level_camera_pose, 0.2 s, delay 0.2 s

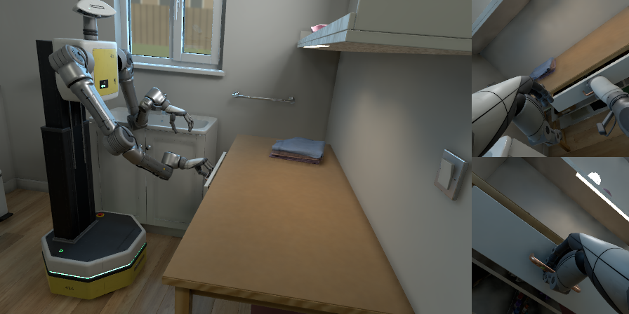R -74 650 1537, 71 70 -9, 69 -72 -9, 0, tips 17 40 131, 25 51 130, 6 49 131, -11 49 130. L -256 461 1697, 26 97 0, -97 26 -1, 60, tips 12 -13 134, 25 -89 136, 7 -89 136, -11 -90 131. Base. Camera 1363, 3 33 94, 100 -8 0
R482663634571570491569428491000t500500500i500500500m500500500r500500500 L436615674526597500403526499060t500500500i500500500m500500500r500500500 B500500500

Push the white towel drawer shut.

R485661634571570491570429491000t506527487i499498499m500499500r500499500 Li500499500r500501501
